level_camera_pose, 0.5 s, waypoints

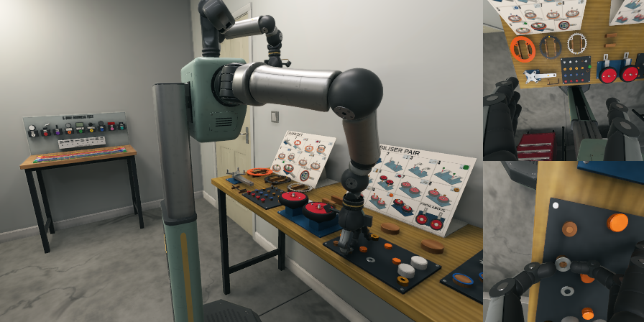R 331 485 736, 1 100 1, 71 -1 71, 18, tips 0 -19 129, 23 101 130, 0 17 130, -23 98 133. L 166 -34 1352, 0 100 0, 36 0 -93, 126, tips 0 76 145, 23 -74 147, 0 -74 147, -23 -74 147. Base. Camera 495, -1 24 97, 100 3 0
R583621434501600501571499571018t500500500i500500500m500500500r500500500 L542492588500600500536500407126t500500500i500500500m500500500r500500500 B500500500

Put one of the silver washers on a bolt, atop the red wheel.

R583621434501600501571499571012t500501501i500501499m500496500r500505496
